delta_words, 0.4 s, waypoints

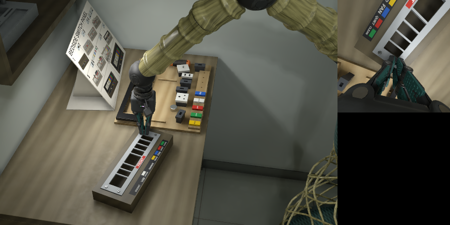R -84 1022 1105, 0 100 -1, -100 0 4, 8. Base. Camera 1868, 0 65 76, 100 0 0

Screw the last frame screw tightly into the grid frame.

R right 4 down 2 near 2 cw 38 close 8 B500500500
